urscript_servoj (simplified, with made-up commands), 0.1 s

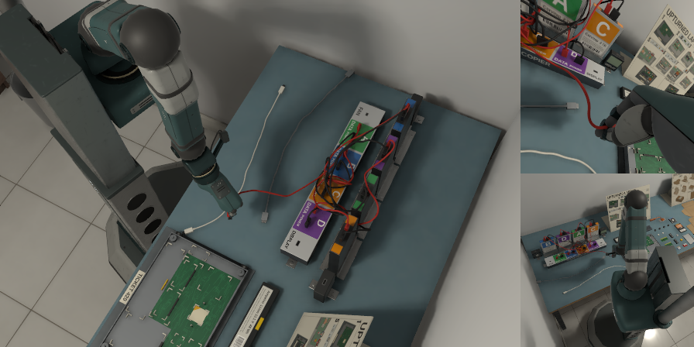R joints 93 45 141 -37 3, 58 -356 90, 4 10 -99, -10 -99 -11, 0, tips 9 46 123, 20 41 122, 6 45 62. Torso joints 768. Base. Camera -199 -904 1431, 25 38 -89, 75 -66 -7
servoj([1.6226, 0.7860, 2.4668, -0.6497, 0.0554])
rq_move(255)
set_thumb([0.009, 0.046, 0.123])
set_index([0.020, 0.041, 0.122])
set_middle([0.006, 0.045, 0.062])
set_torso([0.768])
set_base([0.000, 0.000, 0.0000])

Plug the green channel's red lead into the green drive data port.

servoj([1.6388, 0.7855, 2.4681, -0.6495, 0.0372])
set_thumb([0.015, 0.053, 0.121])
set_index([0.020, 0.037, 0.120])
set_middle([0.006, 0.045, 0.063])
set_base([0.000, 0.000, 0.0001])
